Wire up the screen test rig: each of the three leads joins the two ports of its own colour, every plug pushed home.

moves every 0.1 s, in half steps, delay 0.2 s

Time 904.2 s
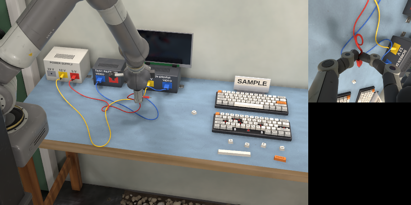C536 R484724576503593536499464593000t500487678i530626655m500509672r470625657e450581501

R467502527518468503500
R469502529518468503500
R469502529518468506500
R467504527518468506500
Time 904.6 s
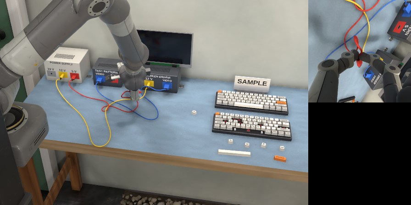C536 R477724583492588547477452585000t500487678i530626655m500509672r470625657e459587490

R467506527518468506500
R469508529516468507500
R470508528515468509500
R469508529515468509500
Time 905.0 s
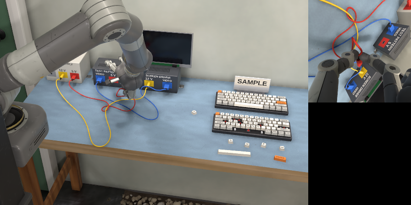C536 R469725589476581554459441570000t500487678i530626655m500509672r470625657e470600481

R469508529515470509500
R467510530514470510500
R467510530512468511500
R470508531512468511500
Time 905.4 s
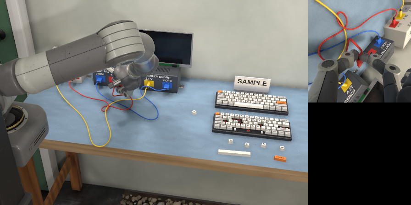C536 R462726596458572554449431551000t500487678i530626655m500509672r470625657e478617478

R470510531512468511500
R472518534510470513500
R475528536507474512500
R487536532504484507500
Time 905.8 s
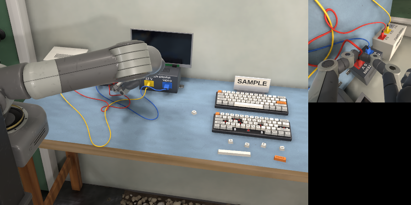C536 R454728602439563547444423531000t500487678i530626655m500509672r470625657e483633484

R498536523
R501522509
R501508502500502500500
hold
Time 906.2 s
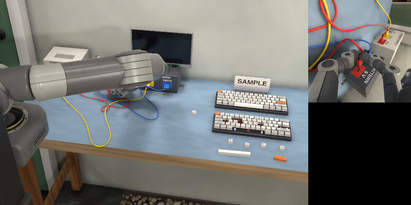C536 R452736608431559542445420523000t500487678i530626655m500509672r470625657e484645494

hold
R501500509
R503502517
R505504520
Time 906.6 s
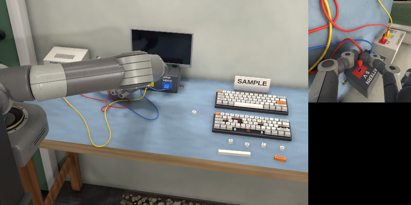C536 R452736609432559543446420524000t500487678i530626655m500509672r470625657e484646495

R504504518
R503502517
R501500513
hold
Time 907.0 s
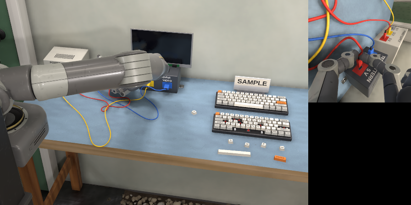C536 R453737613431559543446420524000t500487678i530626655m500509672r470625657e484647498

hold
hold
R500500504
R501500506
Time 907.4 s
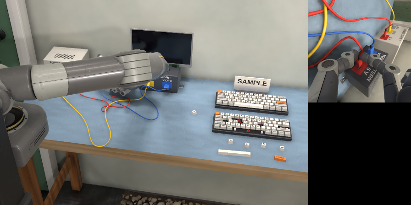C536 R453737614432559543446420524000t500487678i530626655m500509672r470625657e484648500

R500500507
R501500509
R501498509
R504498510
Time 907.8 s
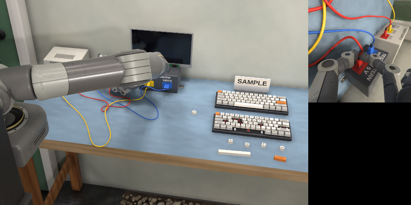C536 R453737615431559543446420524000t500487678i530626655m500509672r470625657e483648501

R505500511
R503500512
R502500511t500498497r500502498
Rt500497495
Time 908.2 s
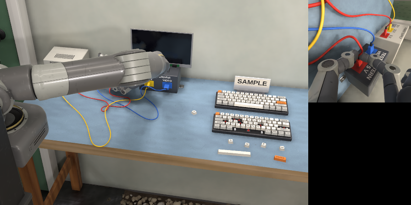C536 R454737617431559542446419524000t500487678i530626655m500509671r470625657e483649503

R503500508t500494495
Rt500502493
Rt500513494
Rt500520495
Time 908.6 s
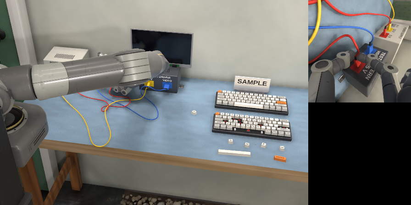C536 R453736617431559542446419523001t500477675i530626655m500502669r470625657e483649503

hold
hold
Rt500515494m500485492
Rt500514494
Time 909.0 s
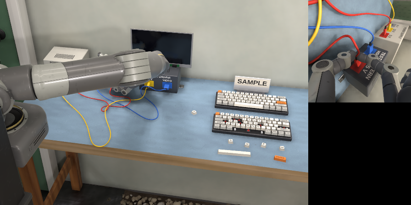C536 R453736617431559543446419523000t500481676i530626655m500504670r470625657e483649503

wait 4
R501500506
R497500507
R499500510
R501500513
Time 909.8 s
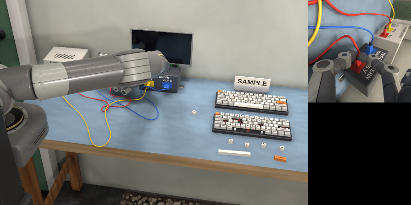C536 R453736617431559543446419523000t500481676i530626655m500504670r470625657e483649503

R503500517
R504502518
hold
R507500515
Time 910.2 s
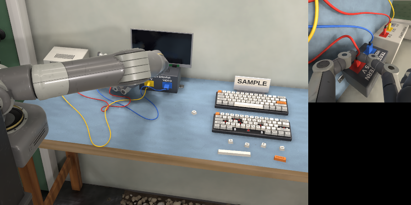C536 R453736618431559542446419524000t500481676i530626655m500504669r470625657e483649504

hold
hold
R505500508
R504500502
R502500496
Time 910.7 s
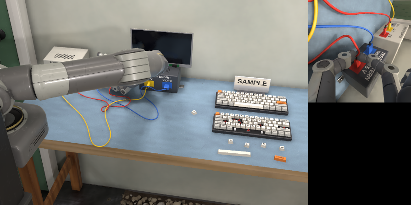C536 R452736618431559542446419524000t500481676i530626655m500504669r470625657e483649504

R502500492
hold
hold
hold
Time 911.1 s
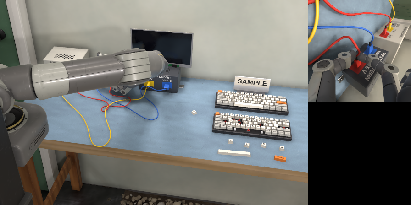C536 R453737618432559543446420524000t500481676i530626655m500504669r470625657e483648503

Rt500491500m500515505
Rt500486500m500514504
Rt500482499m500515505
R501498497t500492500m500515504
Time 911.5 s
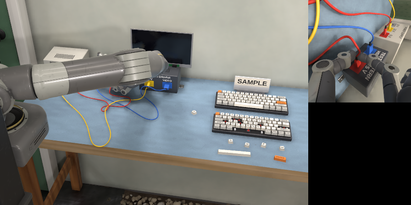C536 R453737617432559543446420524006t500479675i530626655m500508671r470625657e483648503

Rt500501500m500517504
Rt500506501m500516503
Rm500516502
Rt500504500m500510501
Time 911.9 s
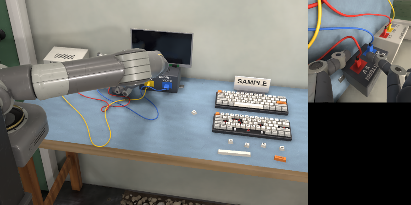C536 R453736617432559543446420524036t500469675i530626655m500528677r470625657e483648502

Rt500502500
hold
hold
R511490491
R522478482
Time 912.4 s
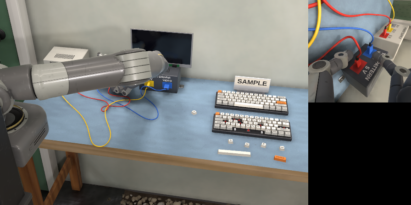C536 R453736617432559543445420524044t500473676i530626655m500540678r470625657e483648502

R526464474
R524454471
R522446467499498498500
R521442461499496494500e498450466
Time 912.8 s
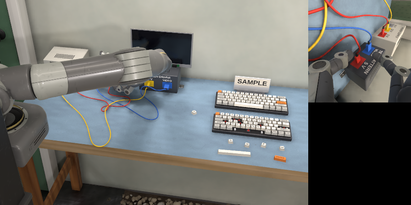C536 R457732613432559543445420524044t500473676i530626655m500540678r470625657e484645499

R521440450493494485500e492432465
R521442440491492477500e483412466
R521444435490490473500
R520446433490490473500
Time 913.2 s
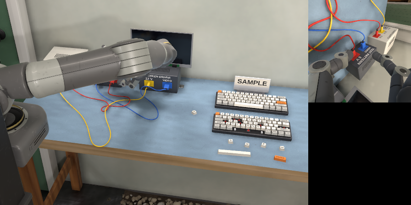C536 R462719604435564540440424524044t500473676i530626655m500540678r470625657e483633490

R522446432489490471500
R522446432491490470500
R520448433491490470500
R519450436492490472500
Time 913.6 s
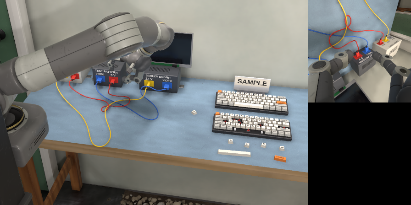C536 R467707589448579532424440524044t500473676i530626655m500540678r470625657e476611482

R516458446494492478500
R511468458496494482500
R507482477
R501494494498498497500
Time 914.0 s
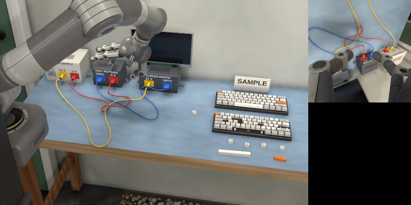C536 R471697575464590525412458521044t500473676i530626655m500540678r470625657e464593475

hold
hold
R497496476t500479500i500499502m500510500r500500499
R496494448t500469500m500515500
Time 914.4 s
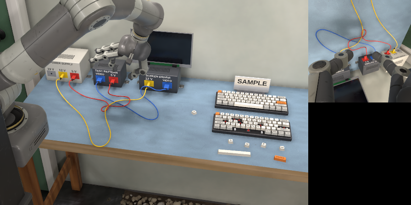C536 R472695572468592523409463520044t500473676i530626655m500540678r470625657e461589473

R495492428r500501499
R493490420r500503498
R492492427499500503500r500503497
R495494442r500502498
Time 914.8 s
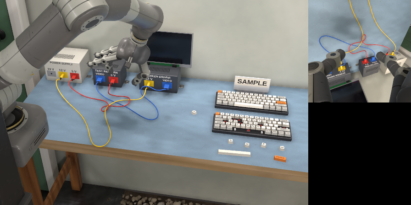C536 R472694562468592523409464520079t500450677i530625656m500552678r470621660e457586466

R499498468
hold
hold
hold
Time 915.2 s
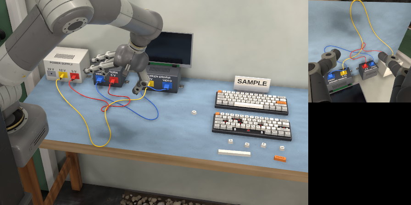C536 R471692550467592523410463521089t500443676i530625657m500555678r470624657e451583457

hold
hold
hold
hold
